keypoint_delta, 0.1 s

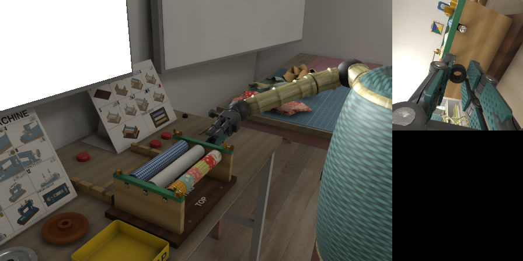R 88 544 1149, -46 12 -88, 2 99 12, 23. Base. Camera 1394, 2 41 91, 100 -4 0

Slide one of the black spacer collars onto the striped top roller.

R513509480495480506492465496
